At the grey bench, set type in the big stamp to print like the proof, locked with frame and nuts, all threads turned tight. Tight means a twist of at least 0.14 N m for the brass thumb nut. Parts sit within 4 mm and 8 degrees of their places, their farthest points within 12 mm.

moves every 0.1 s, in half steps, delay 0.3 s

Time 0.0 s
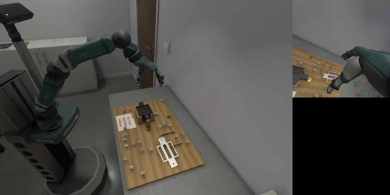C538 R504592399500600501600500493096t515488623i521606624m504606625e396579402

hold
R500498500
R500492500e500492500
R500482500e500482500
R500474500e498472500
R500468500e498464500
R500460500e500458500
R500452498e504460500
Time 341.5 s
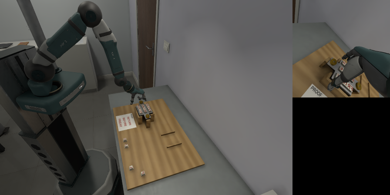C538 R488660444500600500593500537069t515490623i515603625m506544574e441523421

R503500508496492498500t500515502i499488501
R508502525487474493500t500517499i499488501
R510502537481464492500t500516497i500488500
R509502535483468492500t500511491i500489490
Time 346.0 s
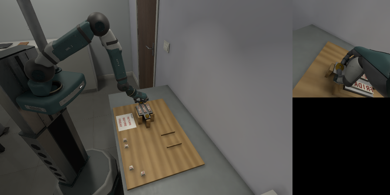C538 R492669451499596527600500505011t518528607i517564608m506545563e447534425

R500504498510510499500
hold
hold
hold
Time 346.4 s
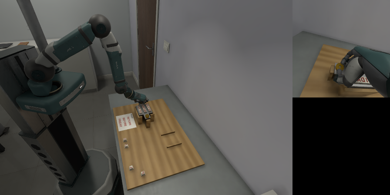C538 R492669452504592540599500490011t518528607i518564608m506545563e448535425

R500500500
hold
hold
hold
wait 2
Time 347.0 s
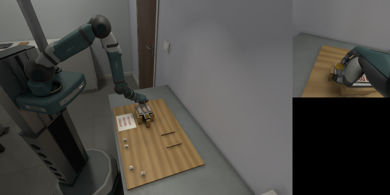C538 R492669451504591540599500489011t518528607i517564608m506545563e448535425

hold
hold
Rt501517492i504482490
Rt500507497i501492497
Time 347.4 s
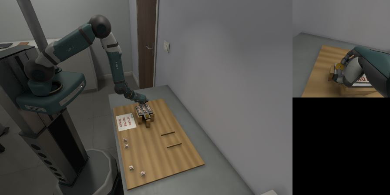C538 R492669452504592540599500490011t518528607i518564608m506545563e448535425

Rt500499500i500501500
Rt500497501i500503500
R500500500t499495500i499505500
Rt499492500i499509500m500499505
Rt499495499i499506499m500500506
Rt499498499m500500506
Rm500500506
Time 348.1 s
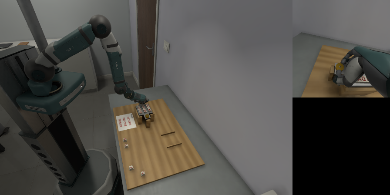C538 R492669451504591540599500489019t517523607i517569608m506544564e448535425

Rm500499505
hold
Rm500500502
hold
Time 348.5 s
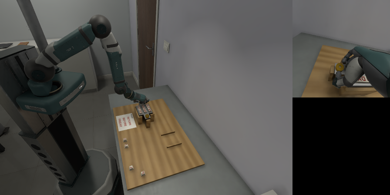C538 R492669452504591540599500489022t517521606i517573607m506544572e448535425

R500500500498498500500
R500500502482480500500
R502502504462458500500
R503500506453444496500
R501498506453440492500
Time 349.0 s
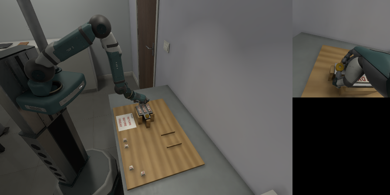C538 R492669452502593536600499495022t517521606i517573607m506544574e448535425

R498498504457440488500
R498498504460440484500
R499500506462440479500
R497500506466444477500
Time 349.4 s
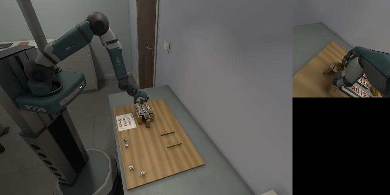C538 R492669451500600503593499537022t517521606i517573607m506544574e446532426

R496500504472452477500
R496500502478464480500t501505500i501495500
R498500500487478487500t501512500i501488500
hold
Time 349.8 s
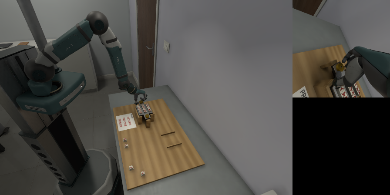C538 R492669451519596481571500571022t517521606i517573607m506544574e445532428

Ri501489500
Rt500498499i501497498
Rt500506495i502490493m500500498
Rt502515491i504484488m500500497
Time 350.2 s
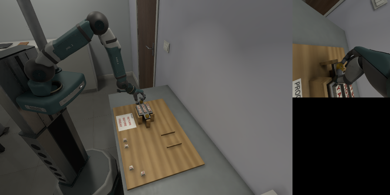C538 R493669451527594478563500578011t517528607i517565609m506544574e445532429

Rt502519491i504483489m500500497
R498500500502502500500t502521490i503480489m500500497
R498500500507510505500t503521489i502479489m500500497
R502500500511520513500m500500497
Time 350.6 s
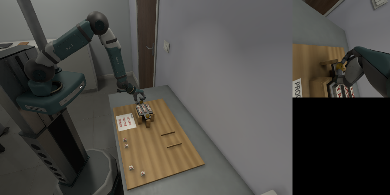C538 R493669451526594478563500577011t517528606i520564607m506544571e445533429

R502500498516526517500m500500497
R502502498515528515500
R502502498517528512500t504521488m500500497
R502502498517528512500
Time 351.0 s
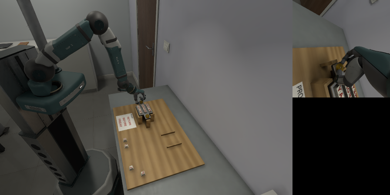C538 R492669451517597482572500569011t516528607i519564608m506544568e445532428

R502504498517528512500m500500497
R500504498517530510500
R500504496519530510500
R500504496519530510500t506521488m500501499
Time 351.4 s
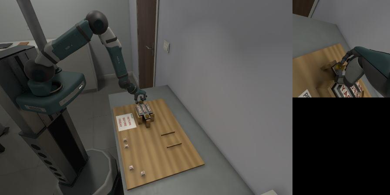C538 R492669451505600492585500553011t515528607i519564608m506544565e445532427

R500504496519530508500
R500504496519528506500
R500506496519528506500
R498506496518526504500
